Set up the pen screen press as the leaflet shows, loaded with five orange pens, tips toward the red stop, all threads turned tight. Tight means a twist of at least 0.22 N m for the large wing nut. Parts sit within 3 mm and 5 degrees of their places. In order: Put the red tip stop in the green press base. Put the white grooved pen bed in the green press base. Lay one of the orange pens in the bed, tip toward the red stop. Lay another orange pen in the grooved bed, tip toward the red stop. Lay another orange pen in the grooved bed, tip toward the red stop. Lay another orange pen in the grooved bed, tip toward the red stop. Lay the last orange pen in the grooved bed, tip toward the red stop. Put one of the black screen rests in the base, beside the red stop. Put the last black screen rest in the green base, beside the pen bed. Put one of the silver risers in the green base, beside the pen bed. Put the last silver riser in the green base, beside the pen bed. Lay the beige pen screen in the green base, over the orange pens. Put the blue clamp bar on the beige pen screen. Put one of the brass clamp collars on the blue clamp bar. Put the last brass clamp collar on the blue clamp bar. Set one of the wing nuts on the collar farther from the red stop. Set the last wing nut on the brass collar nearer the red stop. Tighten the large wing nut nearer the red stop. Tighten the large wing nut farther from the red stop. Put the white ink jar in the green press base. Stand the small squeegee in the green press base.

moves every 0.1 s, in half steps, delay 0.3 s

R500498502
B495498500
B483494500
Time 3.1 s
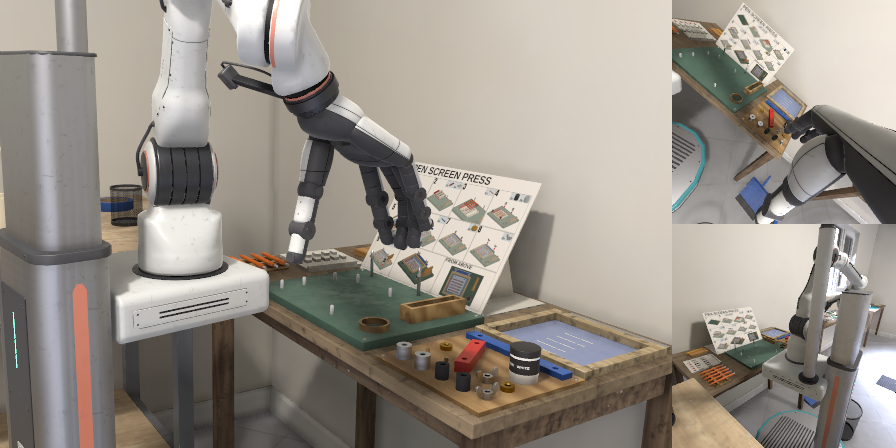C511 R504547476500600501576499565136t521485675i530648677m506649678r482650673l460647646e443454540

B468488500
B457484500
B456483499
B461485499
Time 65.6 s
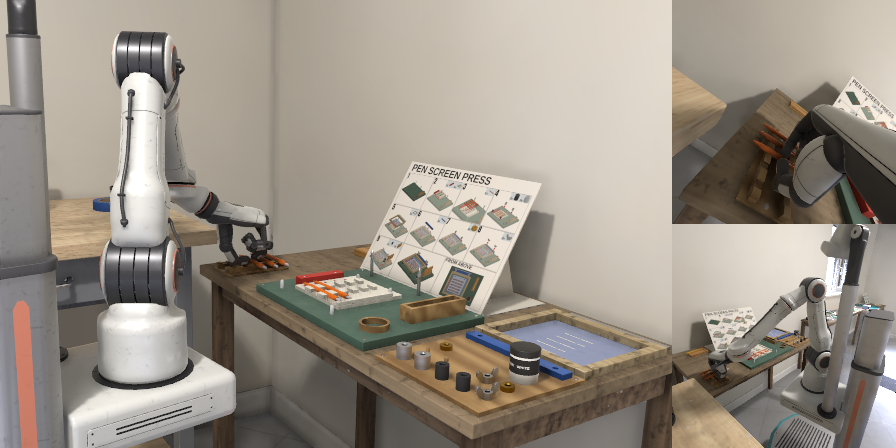C511 R452609677524596515581472552000t525553654i526577657m509561600r486557589l470556580e418492565

R500496498m500500496r500501496l500501497
R502486498m500500496r500501496l500501497
R507472491t500505498m500501496l500501497
R528462470496500504500t500503499i500496498r499502498
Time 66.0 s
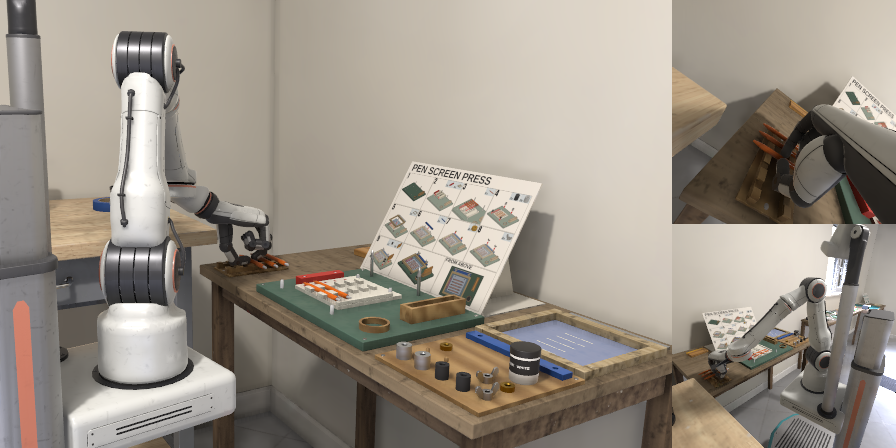C511 R452609677524596515581472552000t525553655i526578657m509562595r486558585l470557576e418492565

R548460448495500508500t500502499i500497498m500502500r499502499l500501500
R563464433493500513500i501497498m500501502r499502501l500500502
R570474423491500515500t501503498i501496498r500501501l501500501
R572480420491502513500t501504498m499500500r500501500
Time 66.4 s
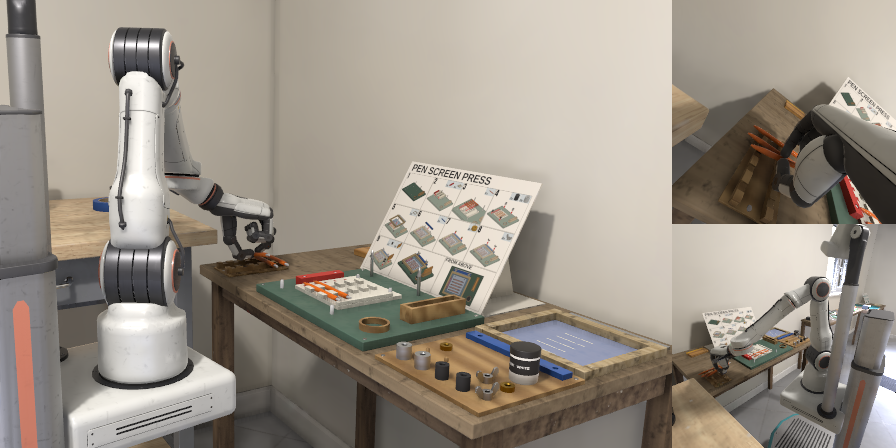C511 R456603673522597513581475552000t525553654i526577657m509563590r486559581l469559573e419491559

R572484422491502513500t501505498i501495497m500500498r500501498l500500499
R574488420489500513500t501506498
R572490422491500513500i501494497l500500499
R574494420491502513500m500501499
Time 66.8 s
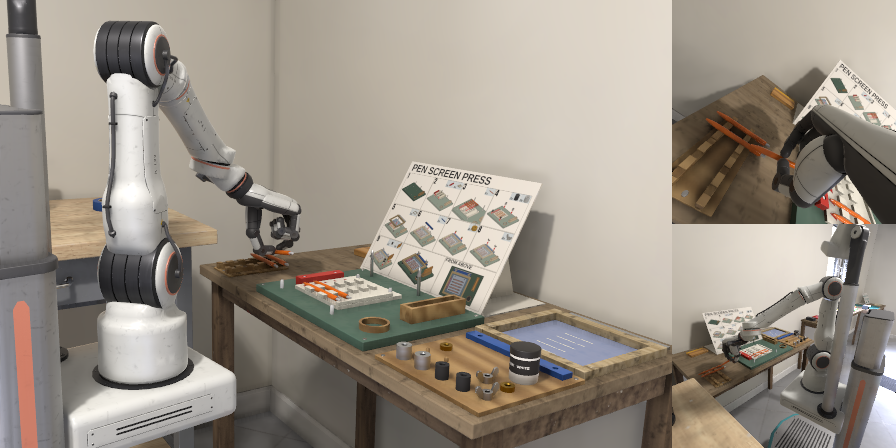C511 R470598656511599508584486553000t525553654i526577657m509563591r486560581l469559574e419489542

R574496420489502511500t501506497
R574500420489500511500
R572504418489500513500
R570508423491500513500
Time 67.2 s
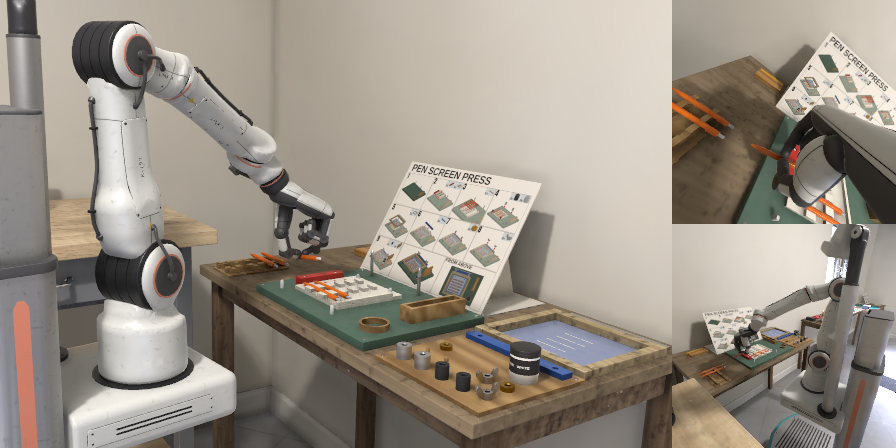C511 R485596639500600502584499554000t525553655i526577657m509564589r486561580l469559573e414490534

R567512429491500511500
R548518448490500507500
R526518472494500502500
R511512485
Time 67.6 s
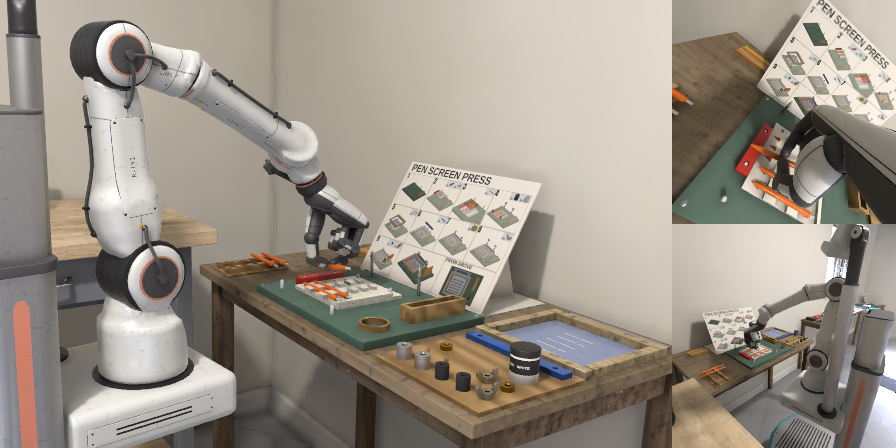C511 R500598622490599496584511554000t525553654i526577657m509564589r486561580l469559573e412490537

hold
Rt501505498i501495497r500501499
Rt501503499i501497498
Rt501502499i500497499m500499502r500500501l501500501
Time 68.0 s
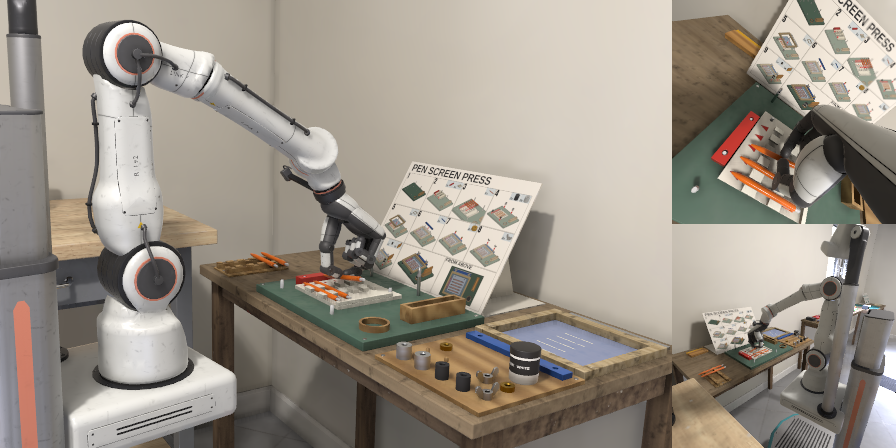C511 R505601616487599493583515553000t525553654i526577657m509564589r486561580l469559573e415489541

Rm500499503r500499502l501499502
R498500500m500499503r500499503
Rm500499502r500499502l501499502
hold
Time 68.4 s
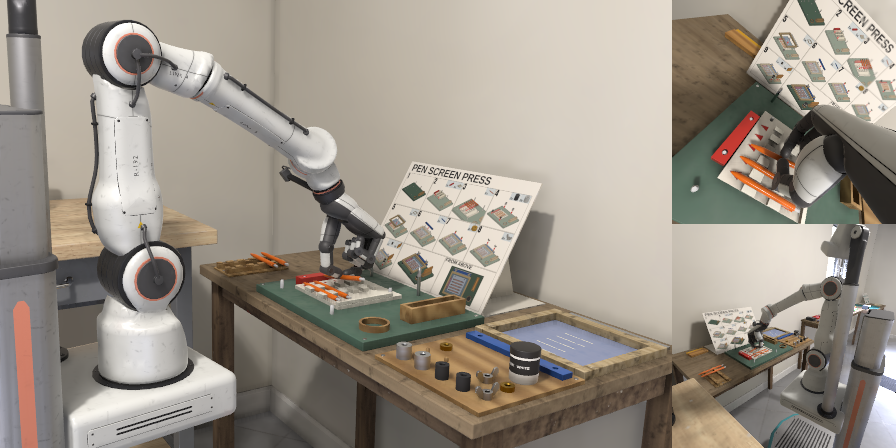C511 R505601616488599493583514553000t525553655i526577657m509564590r486561580l469559573e415489541

hold
R500502500502502504500
R500504500506502506500
R500506498511502507500
R500506496513504507500
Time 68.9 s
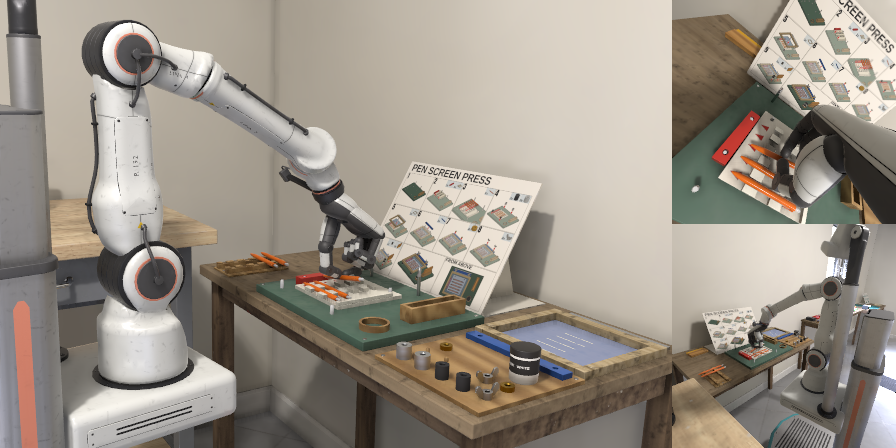C511 R505601616488599492583514553000t525553655i526577657m509562592r486560583l470558575e415489540

R500508498513504509500i501497498m500500501
R500508498513504509500
R500506498513504507500
R500504498510504503500
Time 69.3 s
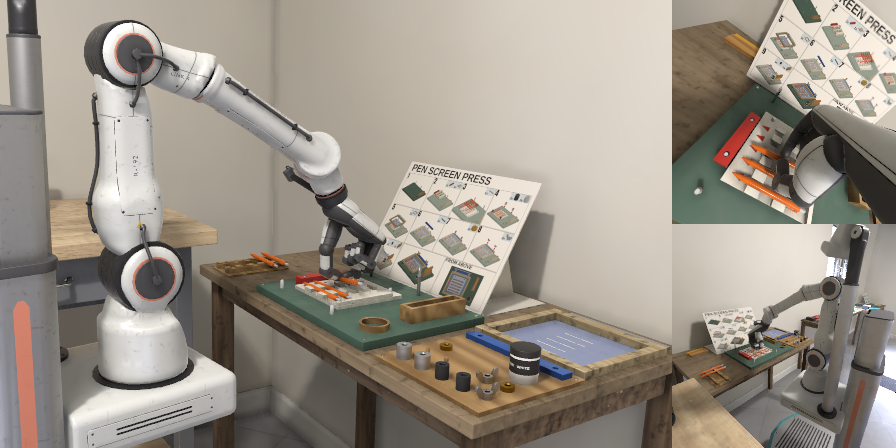C511 R505602616483598499584515552000t525553655i526577657m509562592r486560583l470558575e415489541

R500506498t500503499
R500510498
R500510500
R500506500
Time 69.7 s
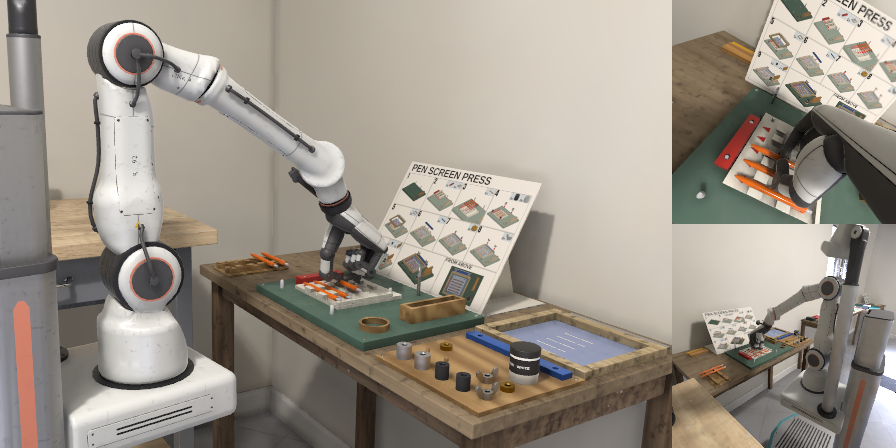C511 R505604617478597509584515551000t525553655i527577657m509562593r486560583l470558575e416489542

hold
R500500498
hold
hold
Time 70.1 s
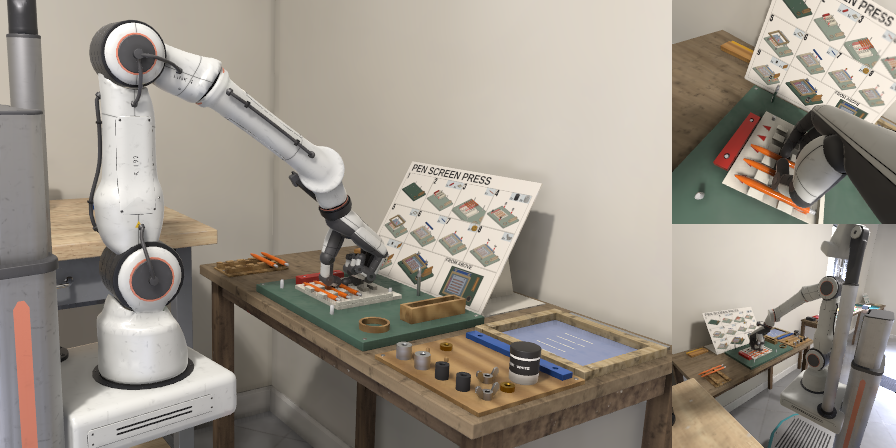C511 R505605617478597509585515551000t525553655i527577657m509562593r486560583l470558575e417489542

R500500500500500502500t500502499i500498499
Rt500501500i500499500
Rt500499500i500501500
Rt500498500
Rt500497500i500502500
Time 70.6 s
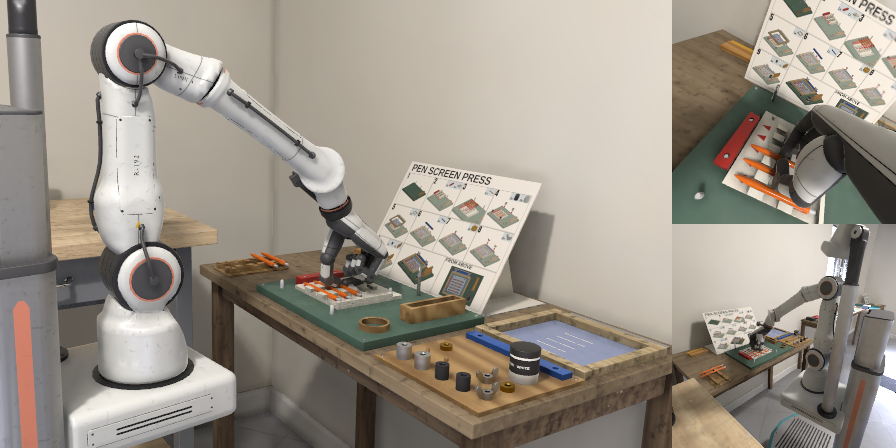C511 R505606617477597509585515551000t525553655i526577657m509562593r486560583l470558575e417489543

Rt500497500i500503500
Rt500496500i499507500m500499504r500499503l500498503
Rt500498500m500500508l500498506
Rm499500509r500496506l500499505
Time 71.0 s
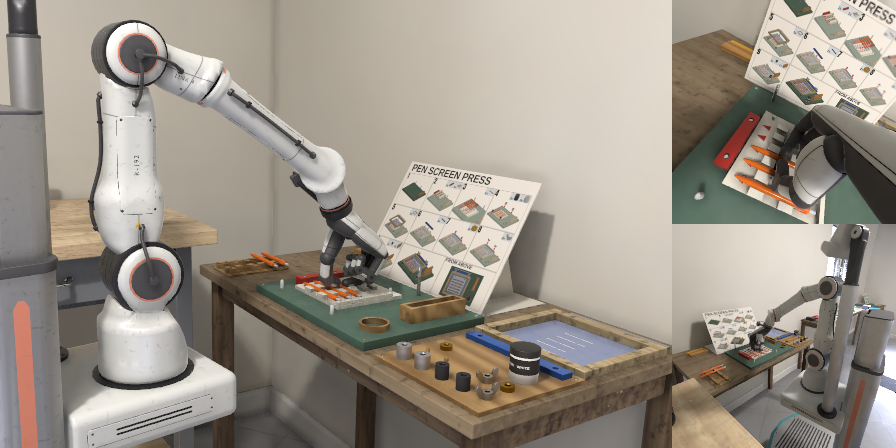C511 R505606617477597509585515551000t525550655i526579657m509562593r486560583l470558575e417489543

Rt499500500m499500507r500497505l500500504
Rm500500503r500498505l501500502
Rm500500503l501500502
Rt500499500r500500502l501500502
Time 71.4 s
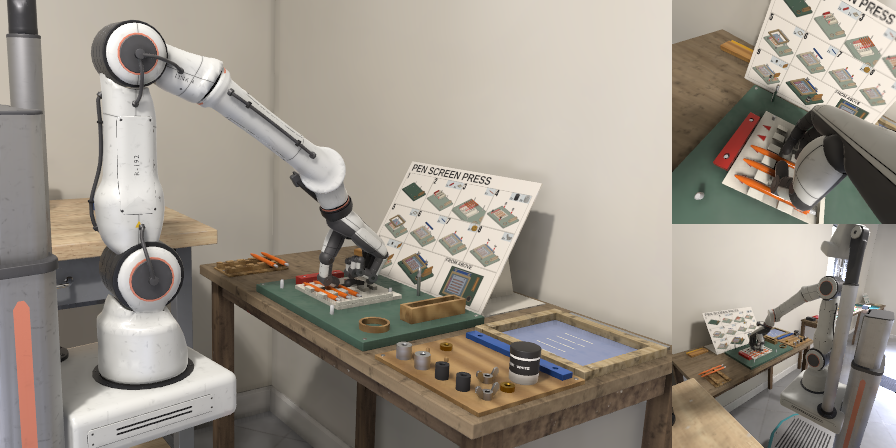C511 R505606617477597509584515551004t525548655i526585657m509562602r486557588l469556581e417489543

R502500500r500501502l500500502
R502498502
R500488502r500501502
R496476504500500498500
R482474521502498494500
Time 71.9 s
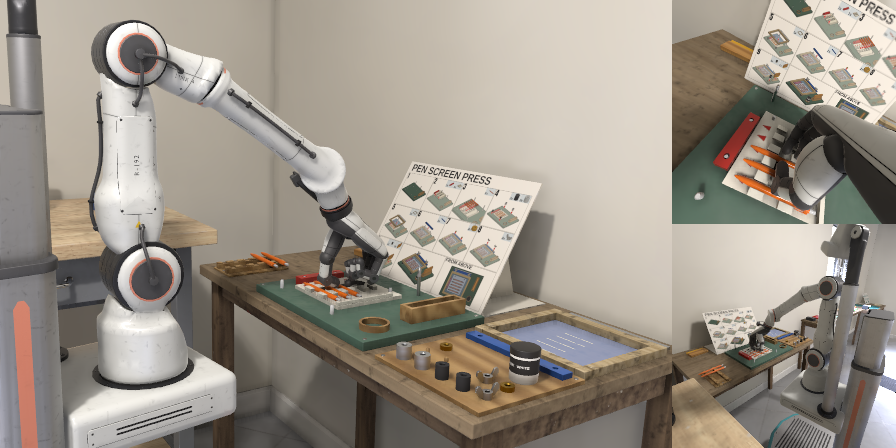C511 R505606617477597509584515551004t524548654i526586657m509561605r486556592l470556584e417489543

R463480543501498490500
R448484562501498486500
R443486570503498486500i500501499
R443490572503500486500
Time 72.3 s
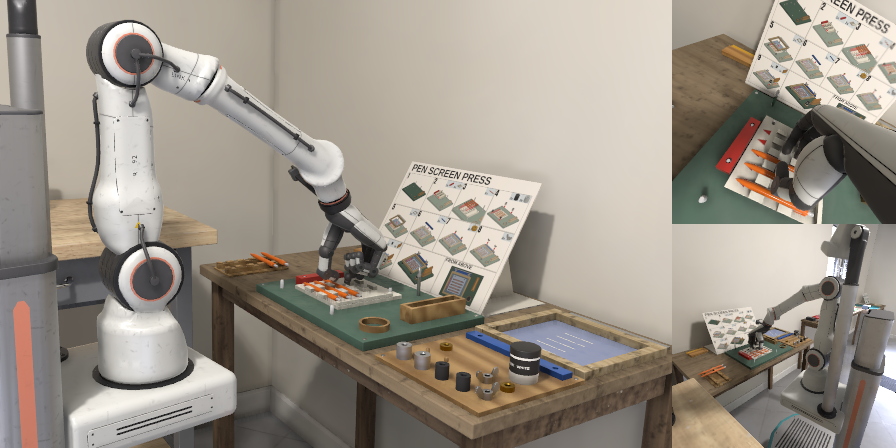C511 R504602619479597509585514552005t524547655i526586657m509561605r486557594l469556584e415489541

R443494570503500486500
R445494570503500488500
R445496568505500488500
R445496570505500486500
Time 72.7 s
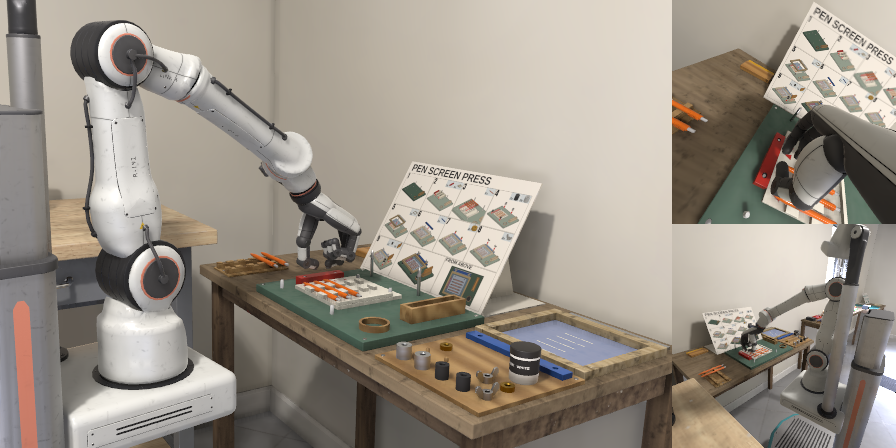C511 R493599633490599509585504552005t524547655i526586656m509562605r486557594l469556584e412490537

R440498577505498486500
R436498581505498484500
R432502585505500484500
R432504587505500484500
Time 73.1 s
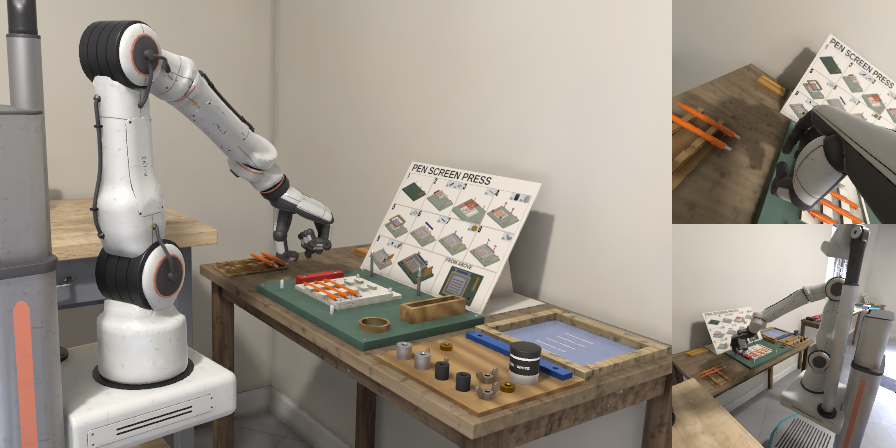C511 R483599647500599511585495552005t524547655i526587656m509562605r486557594l469556584e416490538

R434510583505500484500
R441514575505500486500
R454518558503500490500
R474518534502500494500
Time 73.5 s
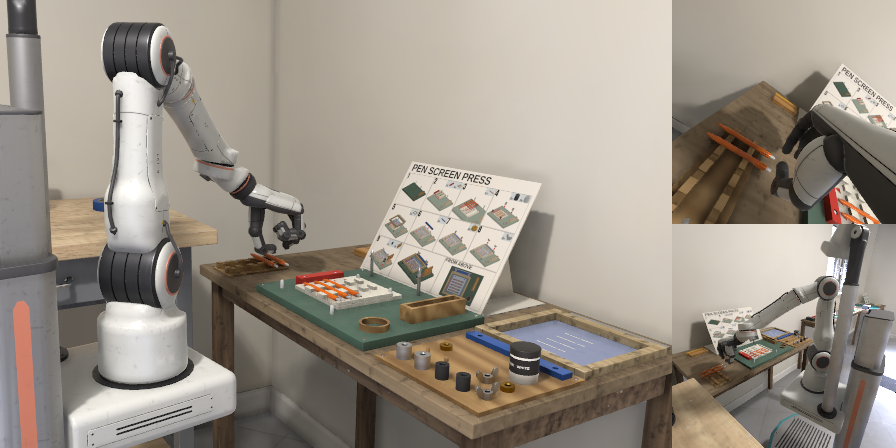C511 R468599668514598513583481552005t524547655i526587656m509562606r486557594l469556584e420490550

R491510511
R498504500
hold
R502498498
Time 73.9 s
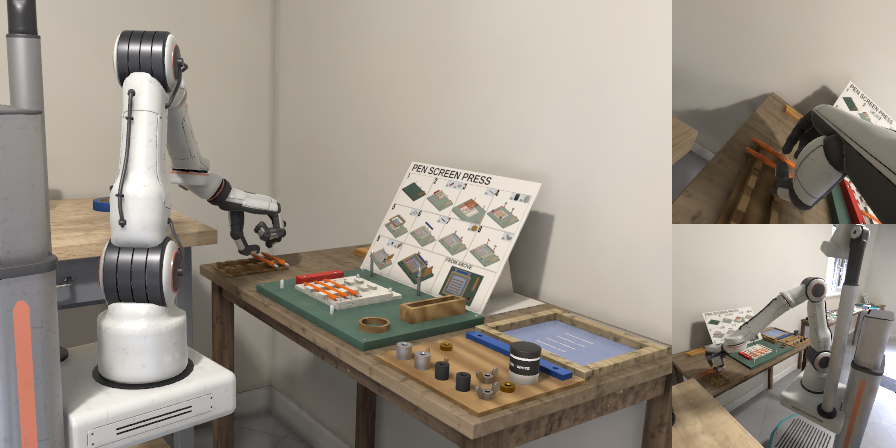C511 R458602681523596514581473551005t524547655i526587656m509562606r486557594l469556584e419492565

hold
hold
R502498498
R504498496
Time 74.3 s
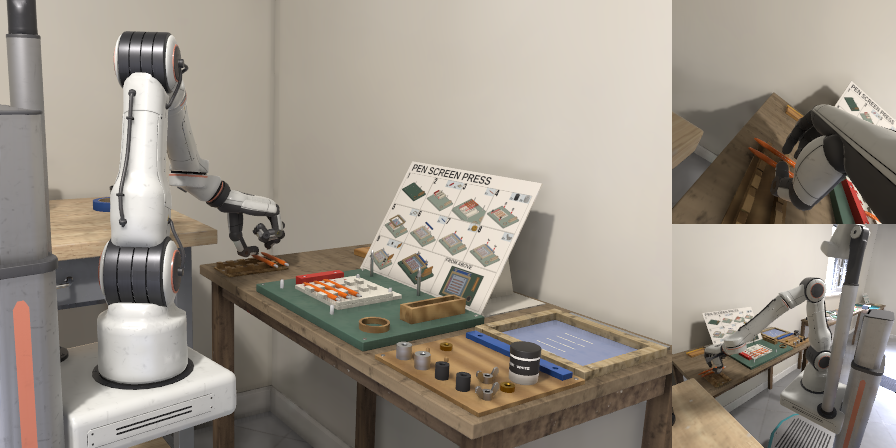C511 R458603681523596515581473551005t524547655i526587656m509562606r486557594l469556584e419492565

hold
hold
hold
R500506498
R500516498500498498500
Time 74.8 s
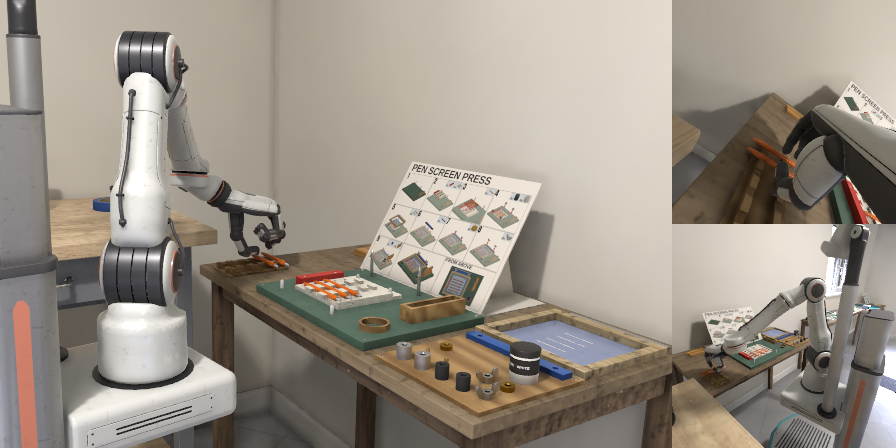C511 R458603681523596515581473551005t524547655i526587656m509562606r486557594l469556584e419492565

R500524498
R500524498
R500516498
R500508500
hold
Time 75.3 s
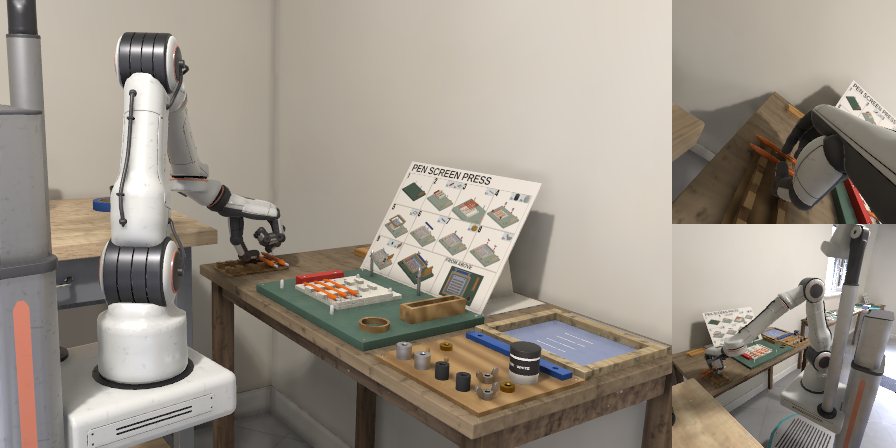C511 R458606681524596515581472552005t524547655i526587656m509562606r486557594l469556584e419492567

Rt500499500
Rt500503500i500498500
Rt500505500i500496500
hold
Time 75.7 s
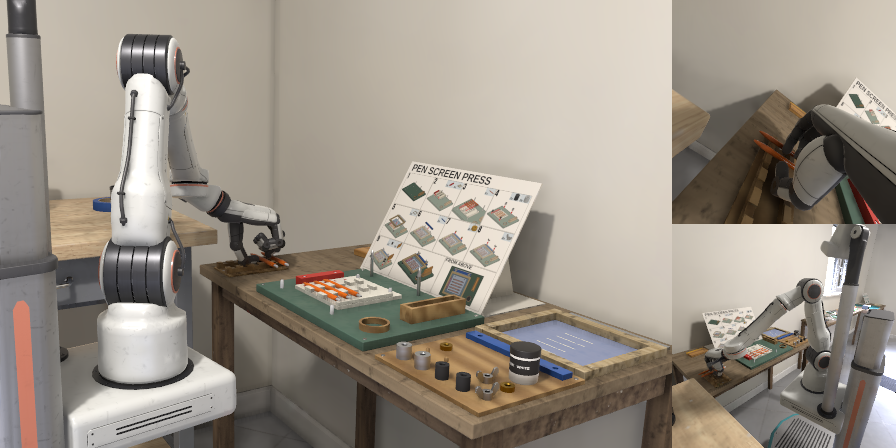C511 R458609681524596515581472552005t525547655i526587656m509562606r486557594l469556584e419493569

Rt499504500i500496500
Ri500495500
Rt499502500
Rt500503500i501495500
Rt500499500i501495500
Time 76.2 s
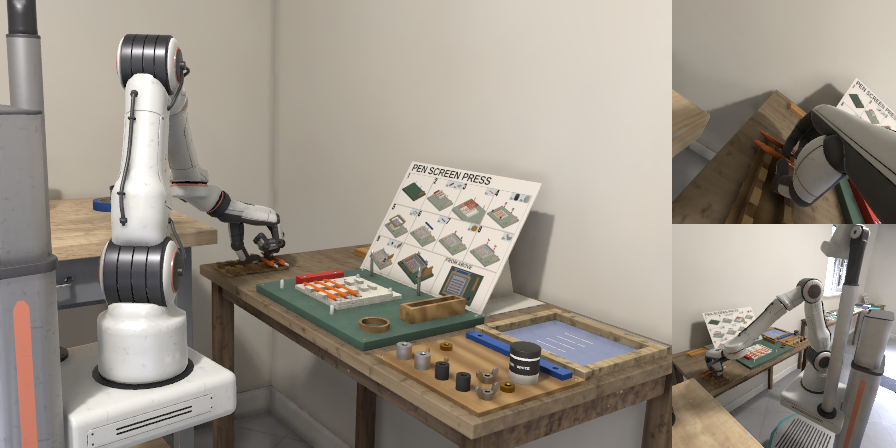C511 R458609681524596515581472552000t525552655i526583656m509562605r486557594l469556584e419493568

Rt500500499i500499499
Rt500502498i500498498m500500498r500500498l501500499
Rt500504498m500500496r500500496l501501496
Ri500497499m500500495
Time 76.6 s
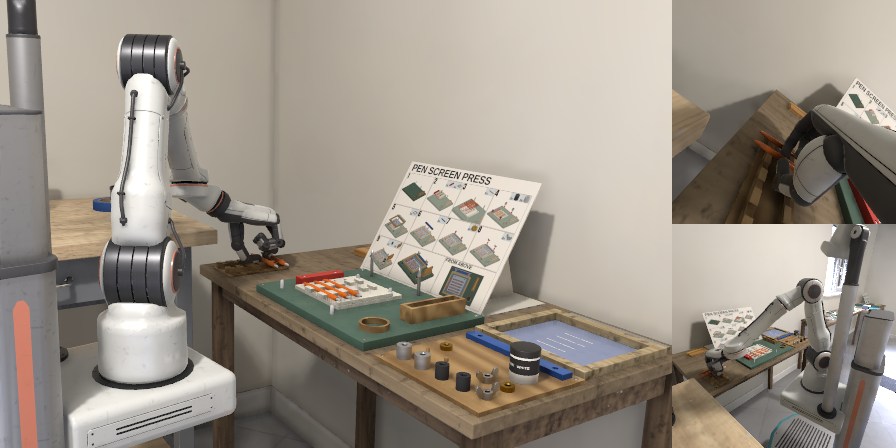C511 R458608681524596515581472552000t525553655i526579657m509561605r486557594l469556584e419493568

Rt500505498m500500495r500500496l501500496
Ri501496498m500500495r500500496l500501497
Rm500500496r499500496l500501497
R502498498t500503499i500498499m500500496r499501496l500501497
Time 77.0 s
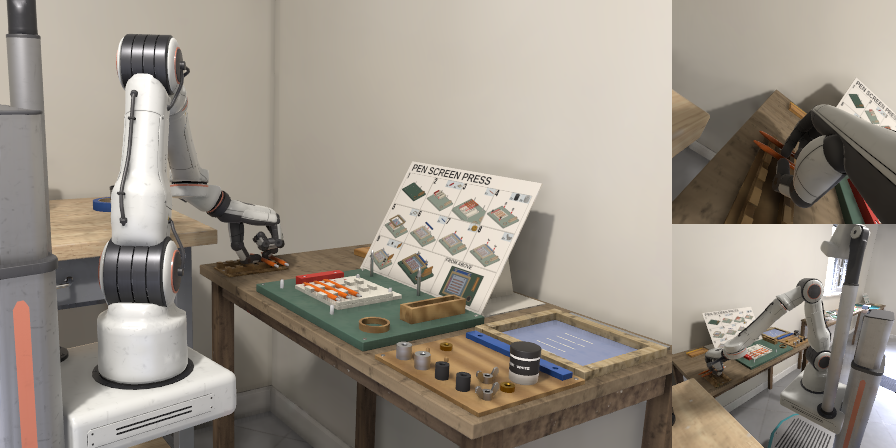C511 R458609681524596515581472552000t524553654i526579656m509562602r486557591l470557581e419493568

R502486496i500498499m500501496r500501497l500501497
R507472491500500502500t500504499
R526460470498500504500t501503499r500502498
R546460448495500508500
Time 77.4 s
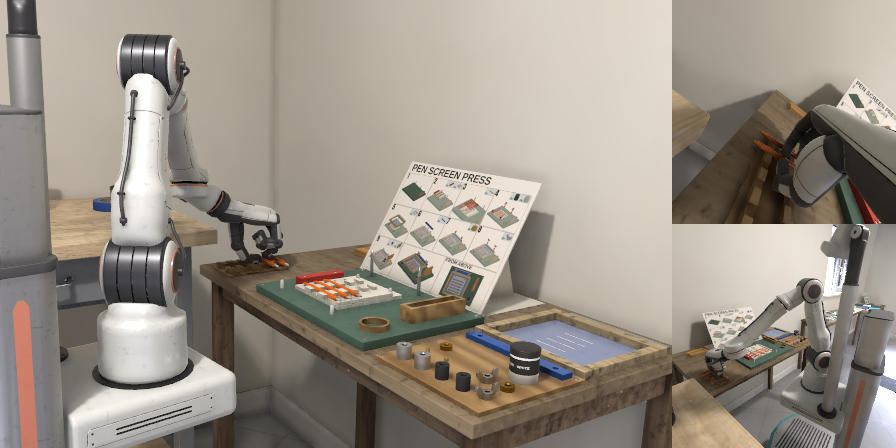C511 R458609681524596515581472552000t524553654i526579656m509562597r486557587l470558578e419493568

R563466431493500513500
R571474425491500513500t501504498i501497498
R570480421491500513500i501496498m500500499r499501498l500500499
R572484418491502513500t501505498i501495498m500501497l500501498
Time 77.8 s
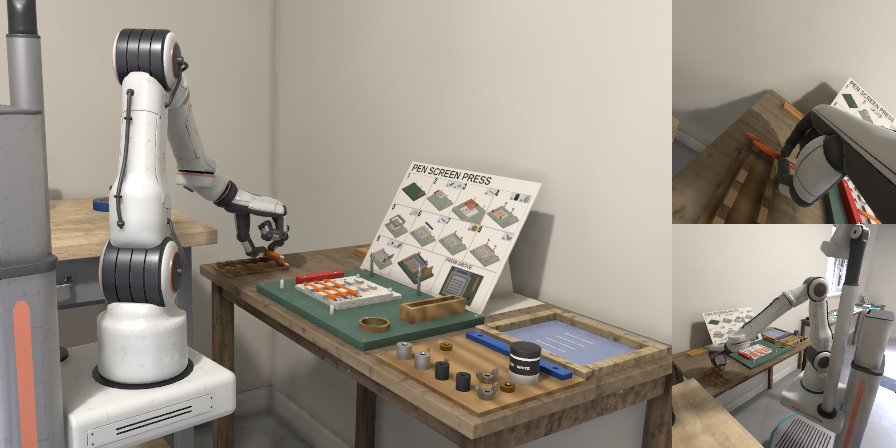C511 R463602675520597513582476553000t524553655i526579657m509563593r486559583l469558575e420491559

R570488421491502513500t501506497r500501497
R572490420489500513500i501494497m500501497r500501498l500501498
R574494418489500513500t501507497
R572496420489500513500
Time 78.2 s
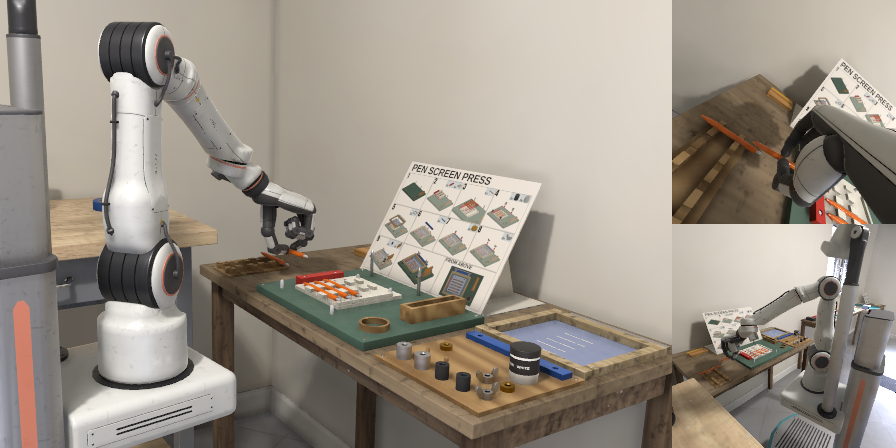C511 R478598658510599507583488554000t525553655i526579657m509563592r485560582l469559574e419489544

R570498423489500511500r500501499
R572502422489500511500
R570508423491500513500
R563514427491500511500
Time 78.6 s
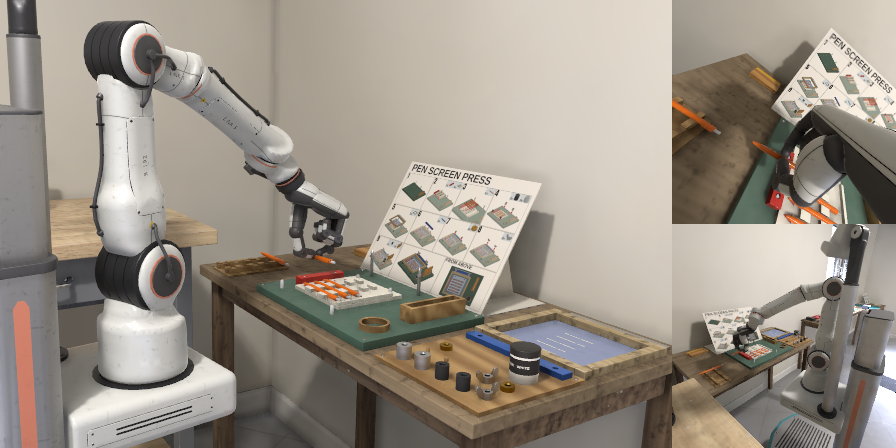C511 R493596640499600500584501554000t525554655i526579657m509564589r486560580l469560572e416489540

R546518446492500507500
R526518470494500502500
R511510487496500500500
hold
